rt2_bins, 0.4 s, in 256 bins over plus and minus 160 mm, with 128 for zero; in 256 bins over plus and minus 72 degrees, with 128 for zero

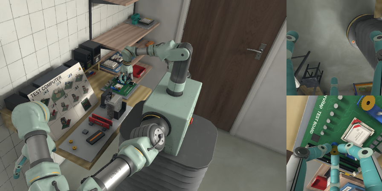R 475 -535 49, 0 0 -100, 100 -3 0, 13, tips 0 -14 145, 12 9 145, -11 9 145. L 329 427 307, -1 0 -100, 30 -95 0, 142, tips 0 82 147, 71 -41 147, -71 -41 147. Base. Camera -89 765 1011, 24 -76 -60, -92 -38 12

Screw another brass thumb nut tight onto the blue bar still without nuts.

0 128 128 128 128 128 128 221 128 121 130 136 133 131 120 134 131 128 128 128 128 128 128 0 128 128 128 128 128 128 128 128 128 128 128 128
